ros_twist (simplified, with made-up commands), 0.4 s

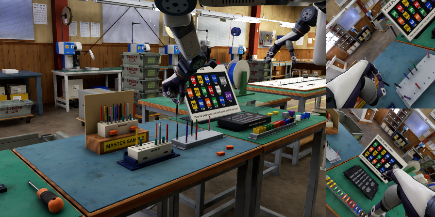R 356 -472 321, 0 0 -100, 100 0 0, 96, tips 15 -12 123, 21 106 124, 4 106 125, -13 107 122, -28 104 102. L 583 55 161, 9 -4 -100, -90 42 -9, 0, tips 17 -37 106, 19 -53 107, 6 -44 64, -10 -41 57, -21 -40 52. Base. Camera -24 963 372, 58 -79 -20, -80 -59 2

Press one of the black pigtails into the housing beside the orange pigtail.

right_twist: {linear: {x: 0.000, y: 0.000, z: 0.000}, angular: {x: 0.00, y: 0.00, z: 0.00}}
right_gripper: {position: 0.096}
right_thumb: {thumb_x: 0.000, thumb_y: 0.000, thumb_z: 0.000}
right_index: {index_x: 0.000, index_y: 0.000, index_z: 0.000}
right_middle: {middle_x: 0.000, middle_y: 0.000, middle_z: 0.000}
right_ring: {ring_x: 0.000, ring_y: 0.000, ring_z: 0.000}
right_little: {little_x: 0.000, little_y: 0.000, little_z: 0.000}
left_twist: {linear: {x: -0.002, y: 0.238, z: 0.052}, angular: {x: 0.00, y: 0.00, z: 0.00}}
left_gripper: {position: 0.000}
left_thumb: {thumb_x: 0.000, thumb_y: 0.000, thumb_z: 0.000}
left_index: {index_x: 0.000, index_y: 0.000, index_z: 0.000}
left_middle: {middle_x: 0.000, middle_y: -0.003, middle_z: -0.004}
left_ring: {ring_x: -0.002, ring_y: -0.002, ring_z: -0.001}
left_little: {little_x: 0.000, little_y: 0.000, little_z: 0.000}
cmd_vel: {linear: {x: 0.000, y: 0.000}, angular: {z: 0.000}}
